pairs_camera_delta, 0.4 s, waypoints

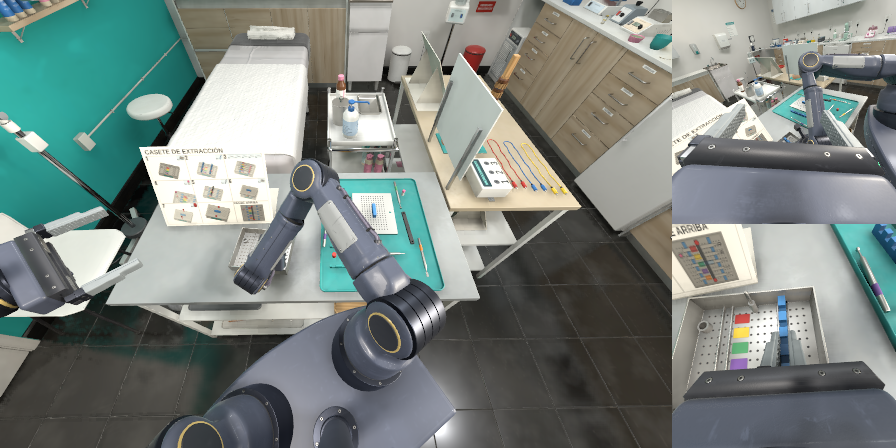R -214 95 857, 6 -22 97, 100 7 -5, 11. L -379 26 408, 68 -50 53, 66 73 -18, 110. Base. Head -32 55. Camera 787, 0 -57 -82

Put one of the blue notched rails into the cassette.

R: position x=+0 y=+0 z=+0 grip=+15 | L: position x=+0 y=+0 z=+0 rotation rx=+0.0 ry=-0.1 rz=+0.0 | base forward=+0 left=+0 turn_left=+0.0
